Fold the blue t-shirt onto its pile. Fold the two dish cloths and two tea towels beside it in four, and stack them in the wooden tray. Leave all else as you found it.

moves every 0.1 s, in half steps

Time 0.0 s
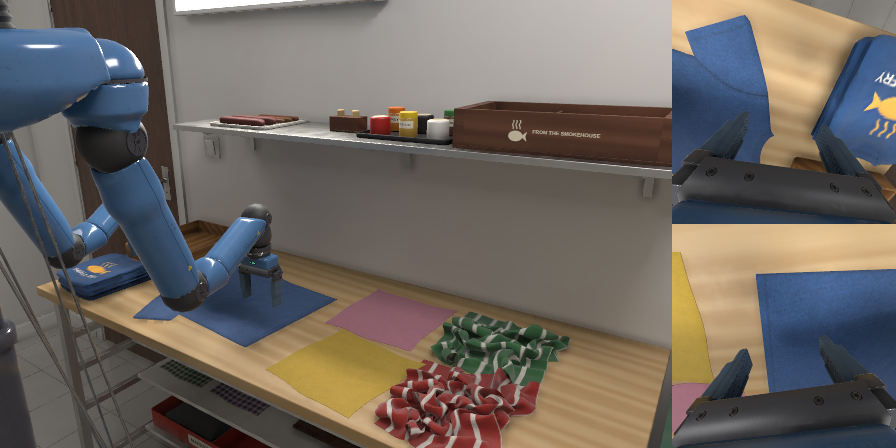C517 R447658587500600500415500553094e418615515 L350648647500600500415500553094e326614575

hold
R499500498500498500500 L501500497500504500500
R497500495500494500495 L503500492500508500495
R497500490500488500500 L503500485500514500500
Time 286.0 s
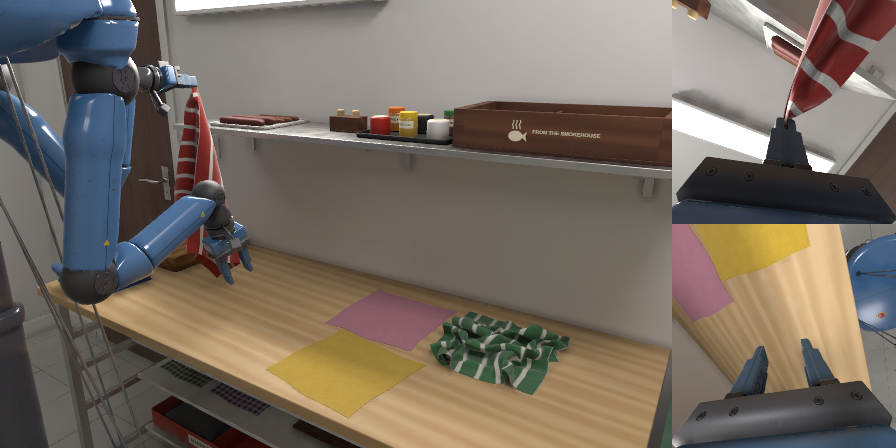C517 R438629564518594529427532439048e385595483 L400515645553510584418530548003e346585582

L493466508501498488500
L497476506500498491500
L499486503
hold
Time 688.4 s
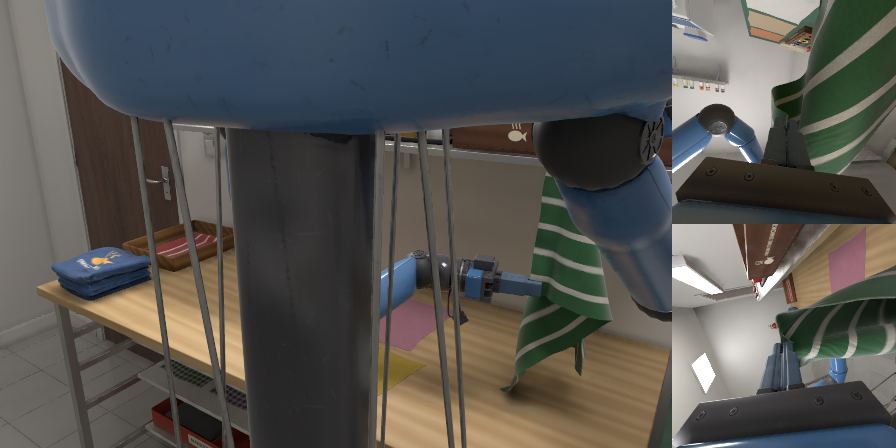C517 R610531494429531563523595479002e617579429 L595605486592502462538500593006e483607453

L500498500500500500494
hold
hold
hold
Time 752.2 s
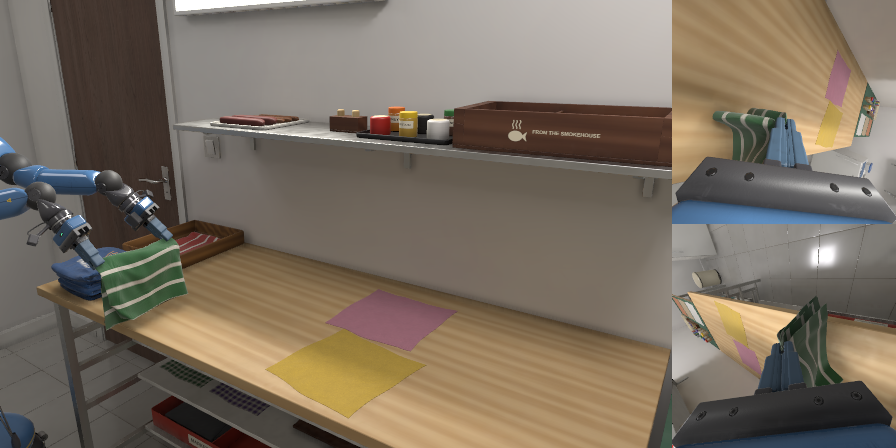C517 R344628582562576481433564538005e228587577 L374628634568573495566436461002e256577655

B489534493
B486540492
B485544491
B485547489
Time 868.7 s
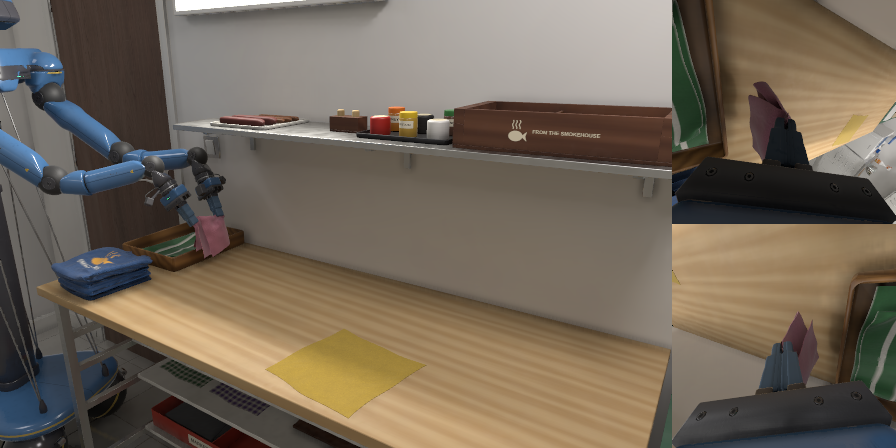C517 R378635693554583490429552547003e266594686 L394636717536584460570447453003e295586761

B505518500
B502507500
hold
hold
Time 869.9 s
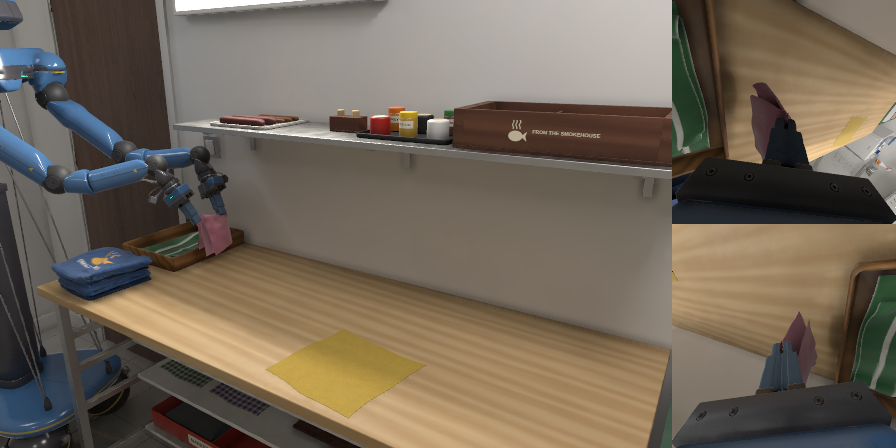C517 R379635695555583490429552547003e268594690 L395635719536584460570447452003e297586765

hold
hold
hold
hold
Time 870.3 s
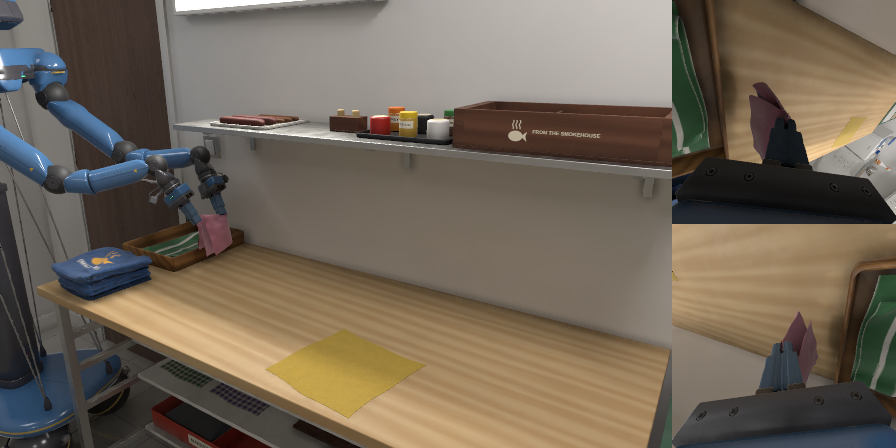C517 R379635695555583490429552547003e268594690 L395635719536584460570447452003e297586765

hold
hold
hold
R498504502 L498504502
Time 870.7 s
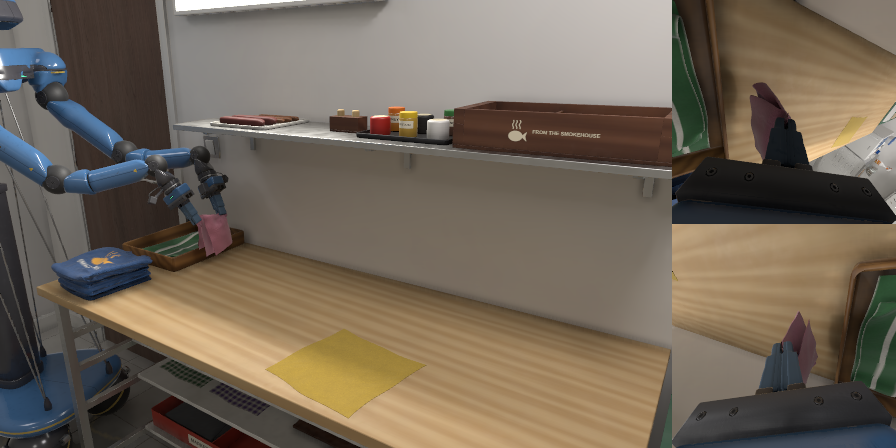C517 R379635695555583490429552547003e268594690 L395635719536584460570447452003e297586765

R497510507 L497510507500500498500
R493518509498500498500 L493518509
R490522512497502496500 L492522511497500496500
R486524514497502496500 L488524516
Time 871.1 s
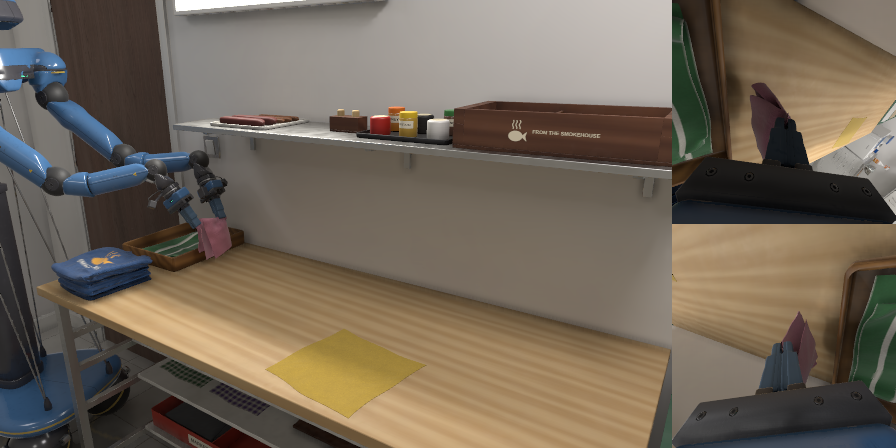C517 R378639697556582489430553547003e266596691 L394639720538583459570446453003e295589766

R485526519495500497500 L485526519497502496500
R483522521495500497500 L483522521497500496500
R479516521495502497500 L479516523497500496500
R475510524495502497500 L475510524497500494500
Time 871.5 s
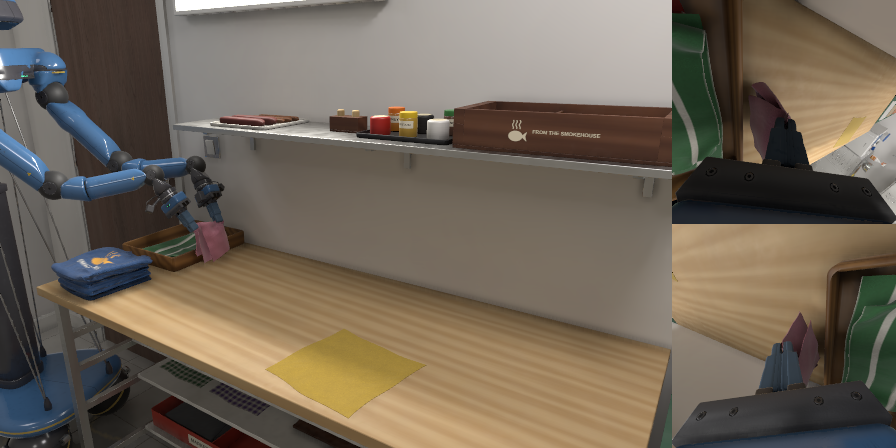C517 R374644702558581486431557546003e262599693 L390644725539581457568443454003e289597770

R470506527495502497500 L472506527497500494500
R468504529495502497500 L468504529497500494500
R464504532495502497500 L466504531497502494500
R464502532495502497500 L464504532497502494500
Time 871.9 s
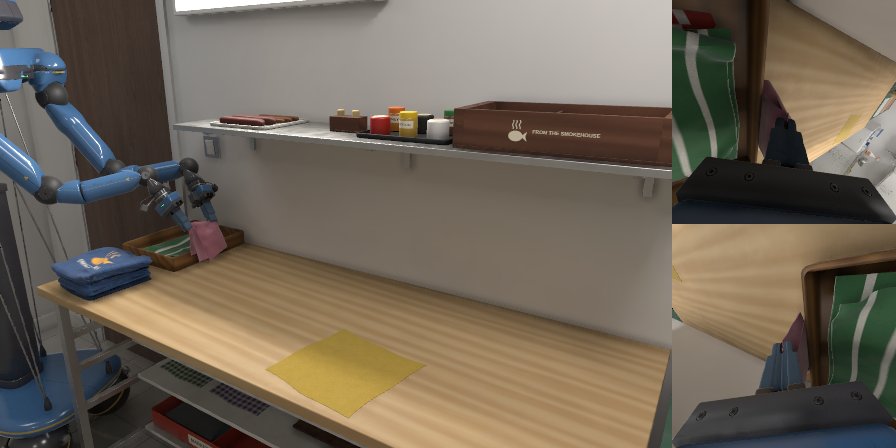C517 R366645709560578482434561544003e256604696 L382646732543578455565439455003e280606774

R464504530495502497500 L464504532497500496500
R464506528496502499500 L466506527498500498500
R463506524 L465508523498500498500
R465508522498500500500 L465510522
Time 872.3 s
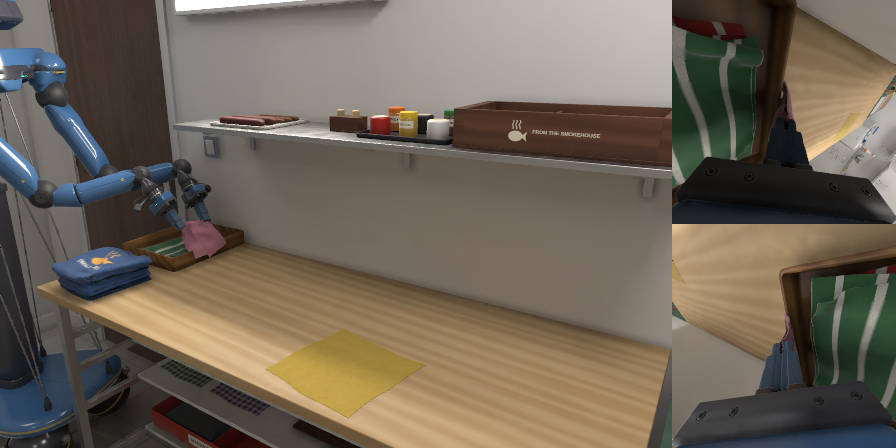C517 R358646715560577479435562543003e249608698 L375647739545577454564437457003e271612778

R467514521496502501500 L467514521
R469516521 L469518521
R468520519 L469520521
R468522519498502502500 L468522519
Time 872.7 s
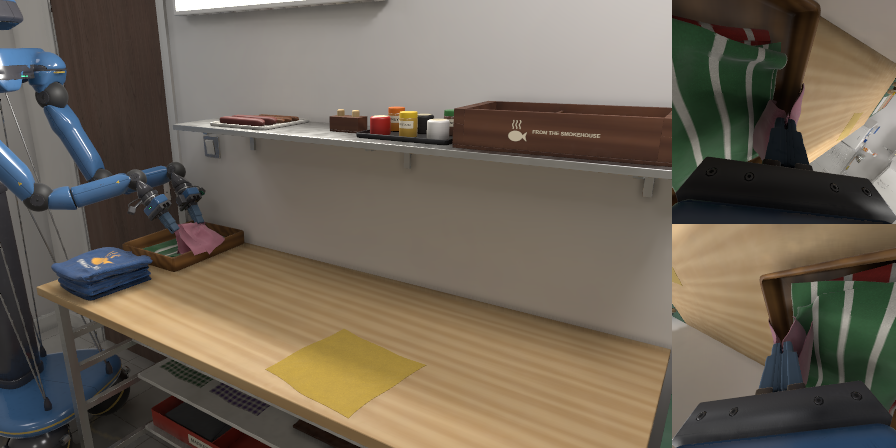C517 R351651719560577477435563543003e244611700 L367651743545577454564437457003e263616780

R468522519 L470522519
R468524519 L470524519
R470524517 L470524519
R470522517 L470522519
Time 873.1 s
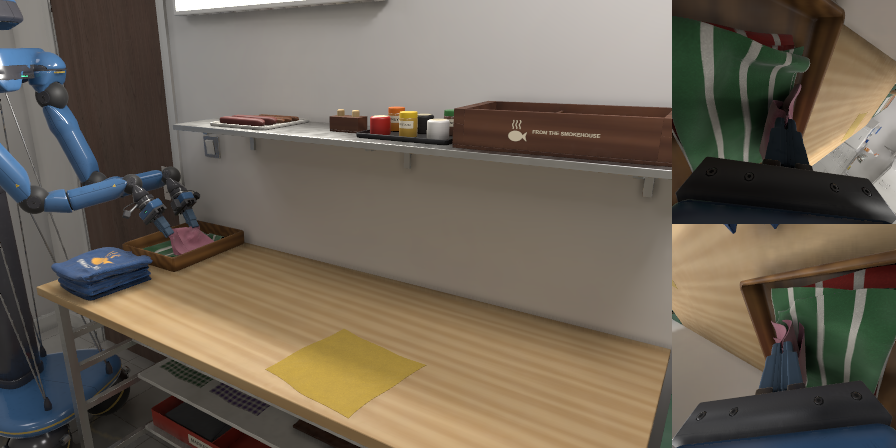C517 R345655723559577477435563543003e239613700 L362656747545577454564437457003e256619782

R470522519500502502500 L470522517502500500500
R468522519501502504500 L470524519503500504500
R468522517503500506500 L472522518503500506500
R472520518505500505500 L472520516505500505500
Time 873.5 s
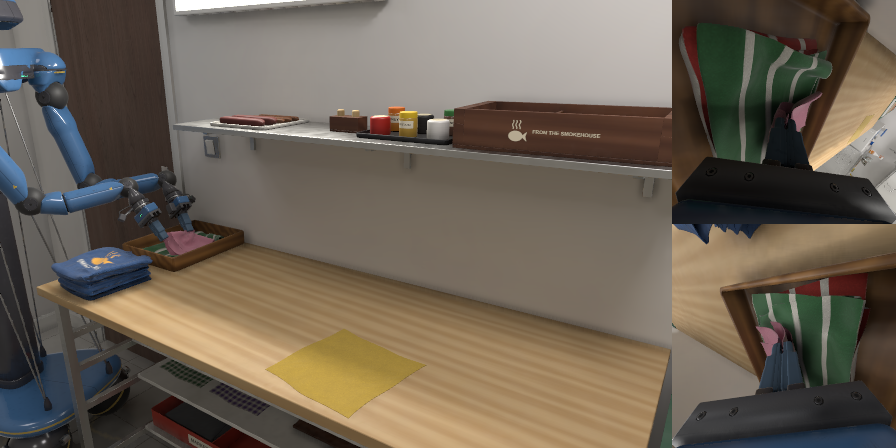C517 R338661728556579477433560544003e236615701 L354662751543579455566439456003e250621784

R474518516503500506500 L474520516505500505500
R476516514503500506500 L476518514
R479514511 L482512513502500502500
R485510508502500502500 L485510510502500502500
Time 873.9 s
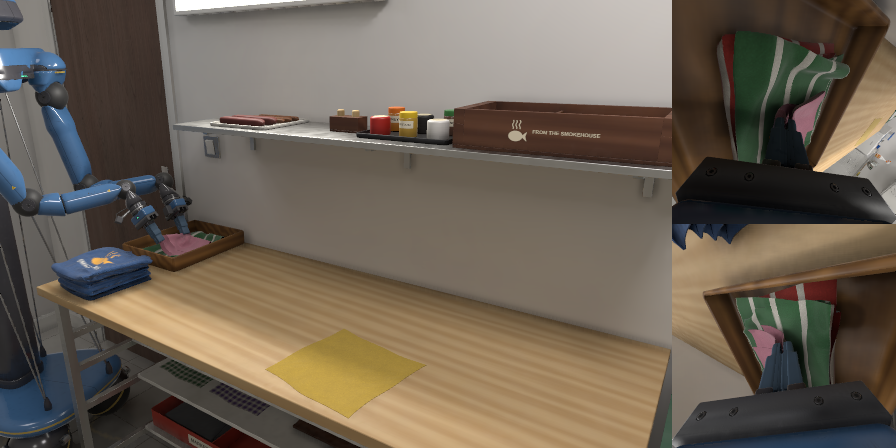C517 R333664730554581479432557545003e233616701 L350665754541580457567441455003e246622784

R489506508 L489508508502500502500
R493504505500500502500 L493504505502500502500
R494502503 L494502503
hold
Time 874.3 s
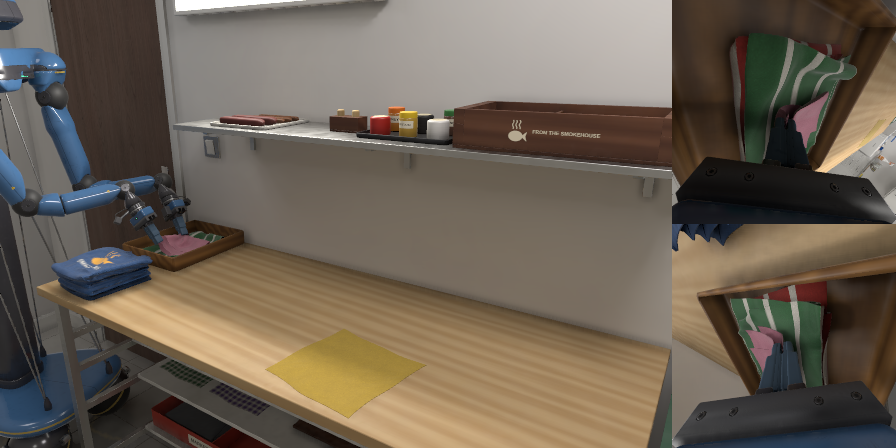C517 R331665732553582479431556546003e233616701 L348666755540581458568443454003e245622784

hold
R500500500 L500500500
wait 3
L500500502
R500498502 L501500504
hold
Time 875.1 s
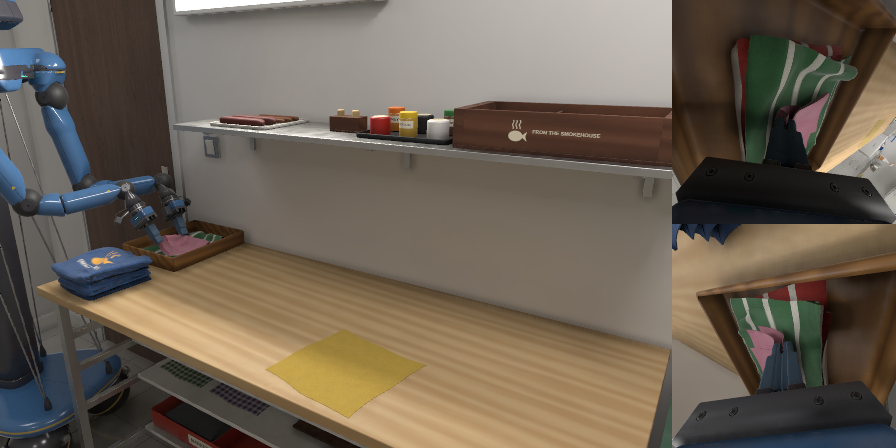C517 R331665732553582479431556546003e233616701 L348666756540581458568443454003e245622784

hold
hold
R502494498 L502492498
R503486495502500502500 L504484497502500502500
R505476495 L507476495
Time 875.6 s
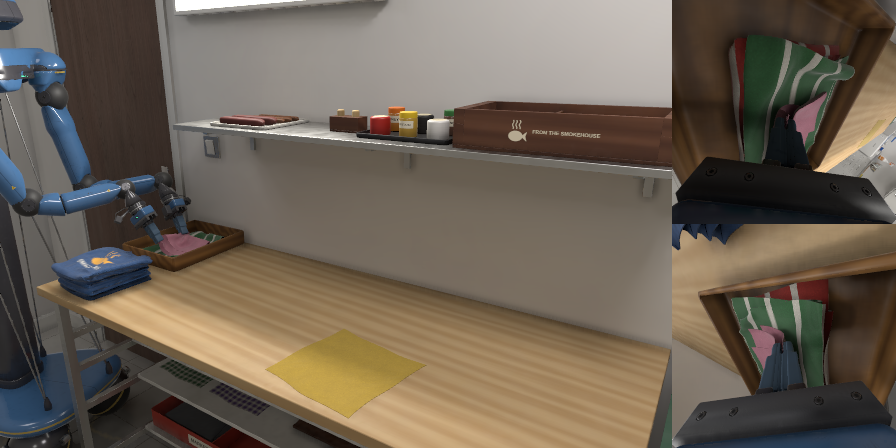C517 R332664732553582480431556546003e233616701 L348665755539582458568444454003e246622784

R509468495502498502500 L509468495502500502500
R513458492503498504500 L513458492503502504500
R515448490505500503500 L515450490503502504500
R515444490504500501500 L515444490503500504500
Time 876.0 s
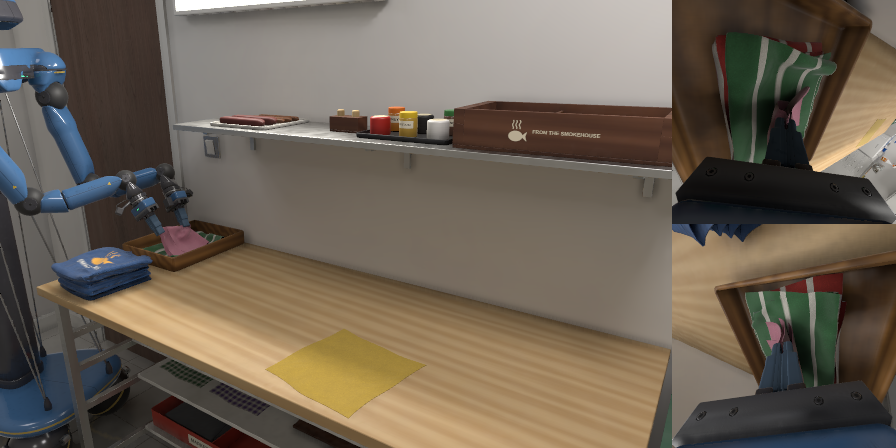C517 R334656730552584482430554547003e236615701 L351657754538583459569445453003e251621784

R516442487504498501500 L515442490503500504500
R514436486504496501500 L514438488503498504500
R511434482504496501500 L512434484
R511432476504496501500 L509430478502498502500
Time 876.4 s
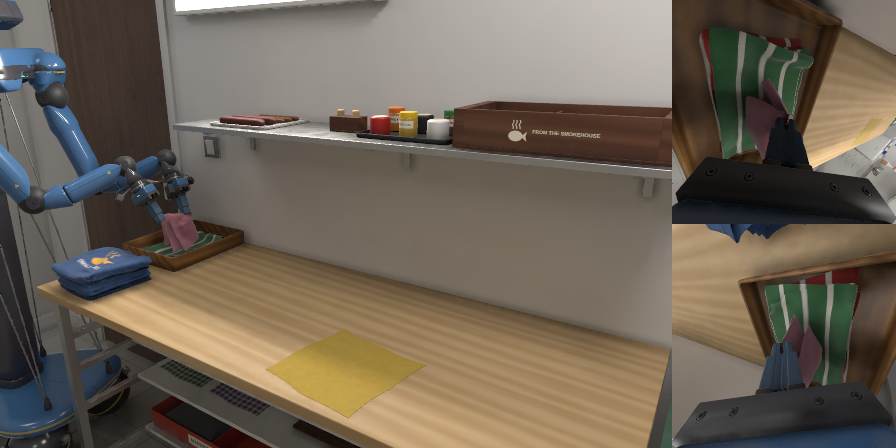C517 R338641727551585487428551547003e239613700 L354642751536585461571448453003e258618782

R512430472504496499500 L506432475502496502500
R511434466502494500500 L506434471500496502500
R508440458502494502500 L504438463500496502500
R504442447502494502500 L500442449503496504500
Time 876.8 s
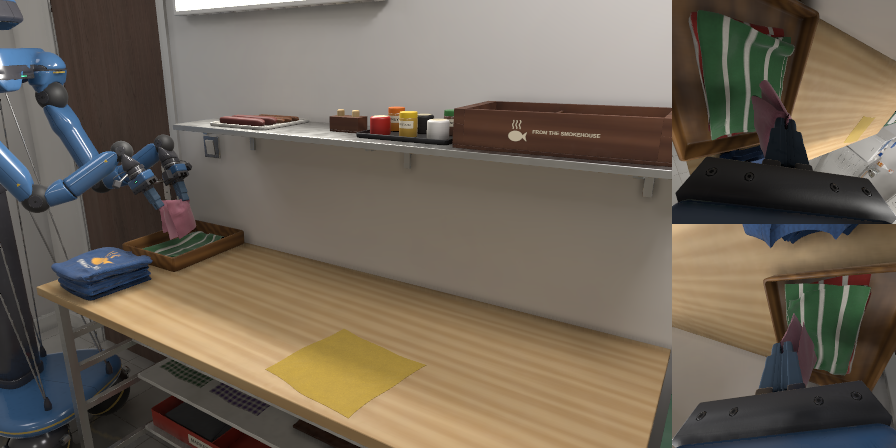C517 R340628721551585490426550545003e244612698 L355629745536586462573449454003e265615778

R500444435502494502500 L495446438502494502500
R498454432502494500500 L490454437502494502500
R497464438502494500500 L489462443500496502500
R495474452500496502500 L491472455500496500500
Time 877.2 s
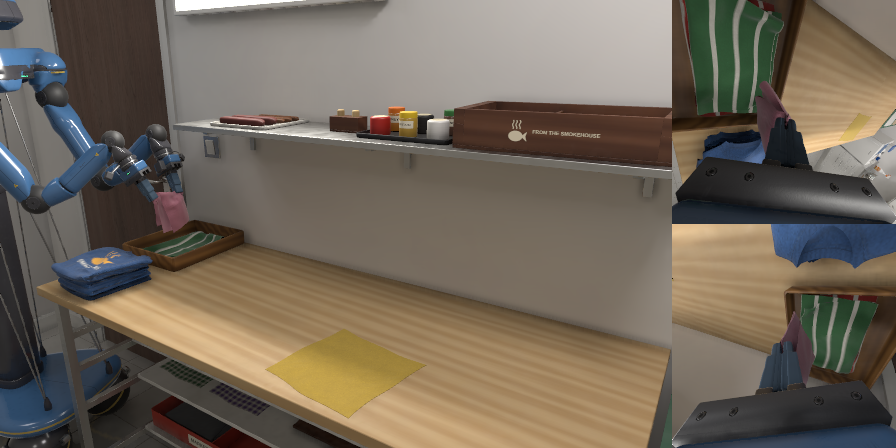C517 R340616705551586495423548542003e246611692 L354617730535587465576451457003e270612771

R497480468500498500500 L495482468500496500500
R498490484500498500500 L498490484
hold
hold
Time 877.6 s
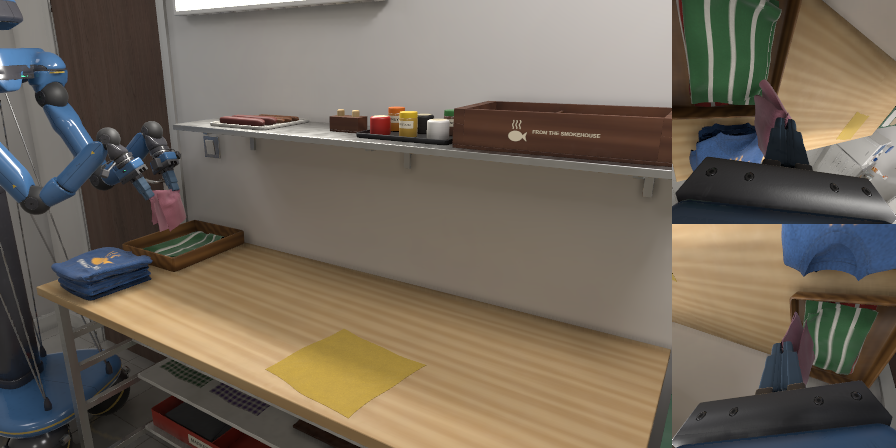C517 R340614701551586496422548541003e247611690 L353614726536587466577452458003e271610769

hold
R500498500
hold
hold
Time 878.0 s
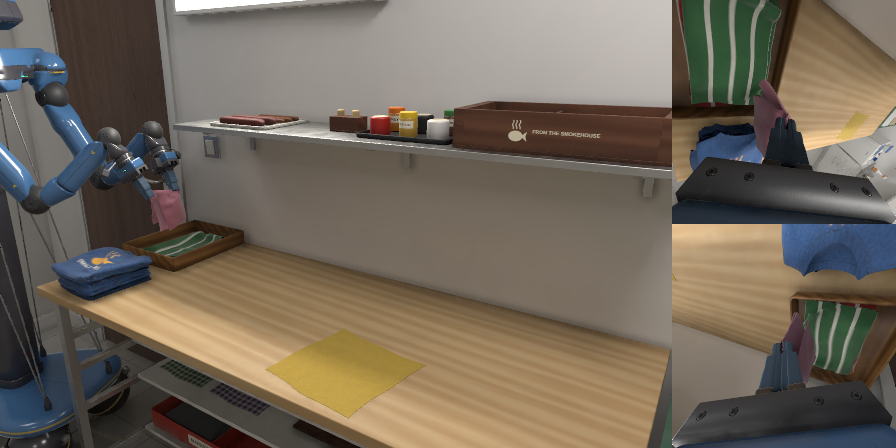C517 R340614701551586496422548541003e247611690 L353614726536587465577451458003e271611769

hold
hold
B499496500
B496489500
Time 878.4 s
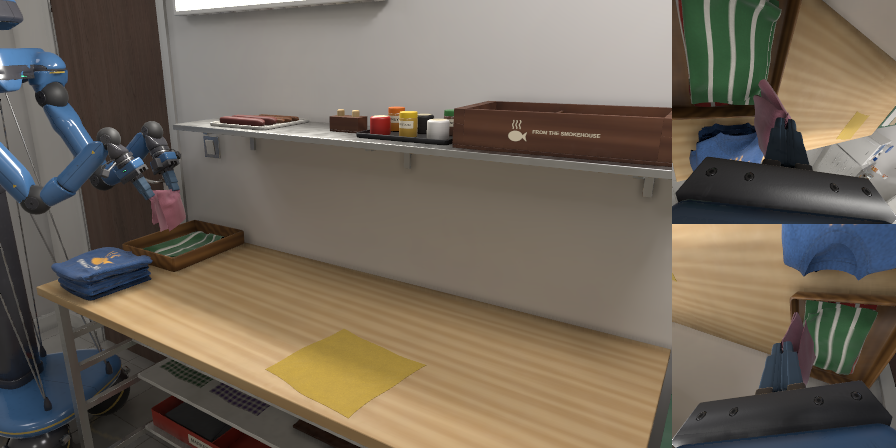C517 R340614701551586496422548541003e247611690 L353614726536587465577451458003e271611768

B494481500
B491473500
B489466500
B487461500
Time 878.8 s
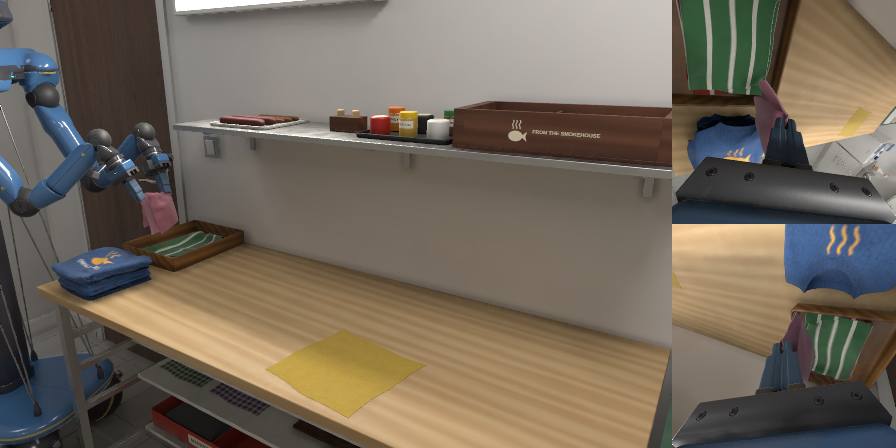C517 R333614691551586496422548541003e241611680 L347615716536587465577451458003e265611758

B486457501
B484453501
B484451500
B483450500
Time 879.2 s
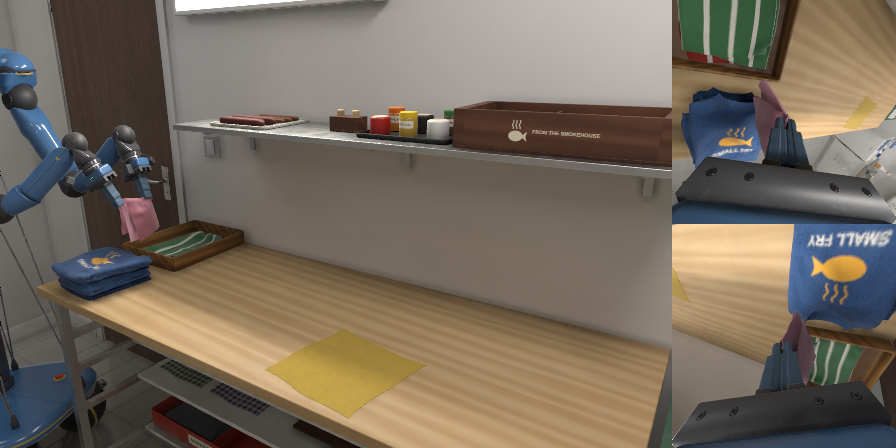C517 R322614672551586496422548541003e229611661 L335614698536587465577451459003e253611740

B483449500
B484450500
B485453500
B485456500
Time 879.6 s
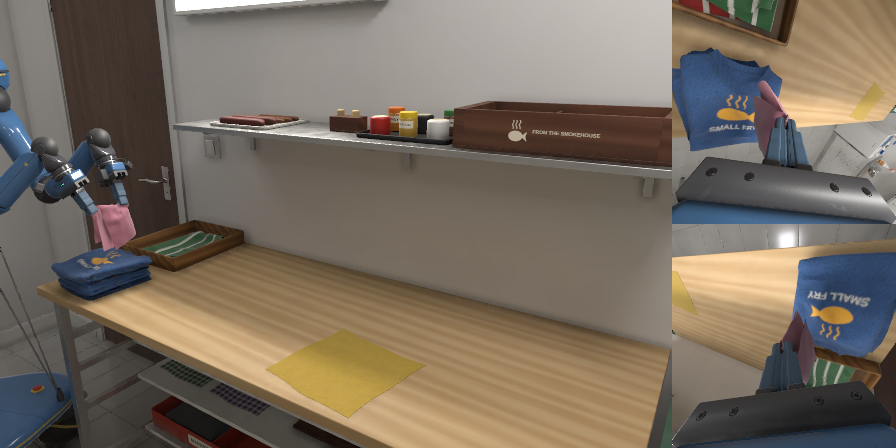C517 R309614651551586496422548541003e217611641 L323614677536587466577451458003e241611720

B487460500
B489466500
B491473500
B493480500
